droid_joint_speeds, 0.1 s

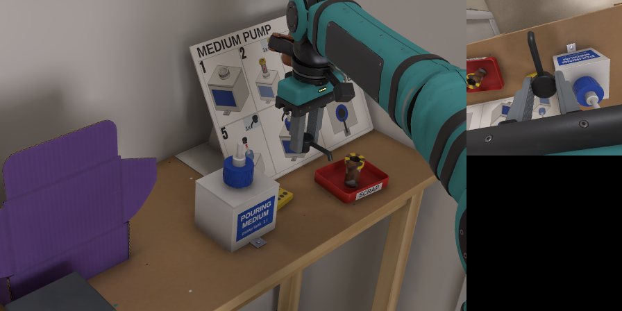R joints 37 0 96 0 84 -27, 537 -363 996, 0 0 -100, 17 98 0, 28. Camera 20 561 1639, 49 -68 -54, -79 -61 5

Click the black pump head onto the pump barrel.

[-0.35, 0.17, -0.24, 0.00, 0.07, 0.35, 0.84]
